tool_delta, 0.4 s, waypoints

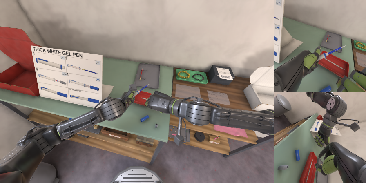R 74 455 307, -5 83 56, -94 -24 26, 11, tips 15 28 124, 15 65 125, 6 43 74, -9 40 66, -21 39 60. L 3 492 349, 64 75 18, 43 -16 -89, 0, tips 54 -100 78, 23 -46 56, 6 -44 53, -12 -42 46, -29 -42 45. Base. Head 0 49. Camera 570, 0 75 66, 100 0 0

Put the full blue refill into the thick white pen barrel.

R538470506505542460501t500500500i499500500m500500500r500500500l500500500 L500500500t500500500i500498499m500498500r500499499l500499499 B500500500 E500500
